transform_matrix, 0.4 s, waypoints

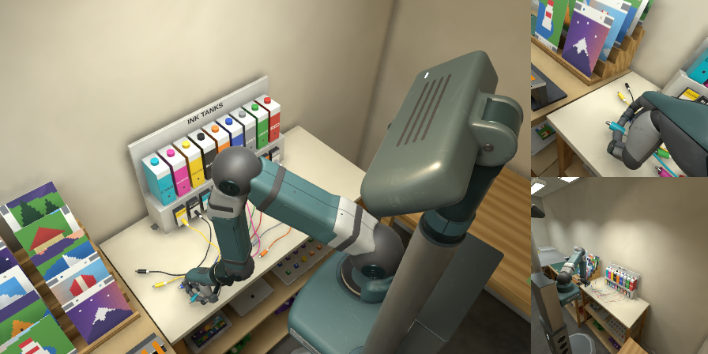R 436 235 33, -3 31 -95, 99 10 0, 2, tips 18 34 106, 19 57 108, 7 45 63. Base. Camera -110 531 1197, 46 -50 -74, -73 -68 1
matrix: -0.098 0.995 -0.032 0.436 0.946 0.103 0.308 0.235 0.309 0.000 -0.951 0.033; gripper: 0.002; thumb: 0.018 0.034 0.106; index: 0.019 0.057 0.108; middle: 0.007 0.045 0.063
base: 0.000 0.000 0.000

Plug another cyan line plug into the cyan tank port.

matrix: 0.300 0.952 -0.061 0.468 0.856 -0.240 0.458 0.209 0.421 -0.190 -0.887 0.073; gripper: 0.000; thumb: 0.018 0.038 0.104; index: 0.020 0.051 0.105
